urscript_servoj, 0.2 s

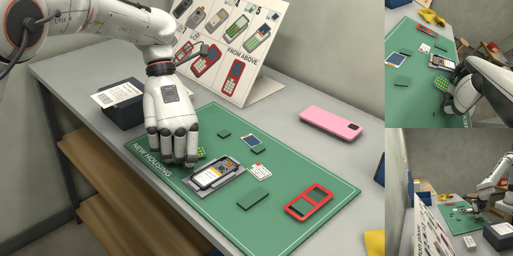R joints -16 37 81 -60 112 108, 605 47 11, -1 -1 -100, -54 -84 1, 25, tips 24 34 155, 23 99 157, 9 62 105, -14 57 94, -31 56 84. Torso joints 386. Camera 104 -418 602, 61 53 -60, 65 -76 -1
servoj([-0.2803, 0.6522, 1.4167, -1.0486, 1.9495, 1.8933])
rq_move(208)
set_thumb([0.024, 0.034, 0.155])
set_index([0.023, 0.099, 0.157])
set_middle([0.009, 0.062, 0.105])
set_ring([-0.014, 0.057, 0.094])
set_little([-0.031, 0.056, 0.084])
set_torso([0.386])

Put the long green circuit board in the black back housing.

servoj([-0.2800, 0.6523, 1.4188, -1.0470, 1.9464, 1.8952])
set_thumb([0.023, 0.034, 0.155])
set_ring([-0.014, 0.057, 0.093])
set_little([-0.030, 0.056, 0.083])
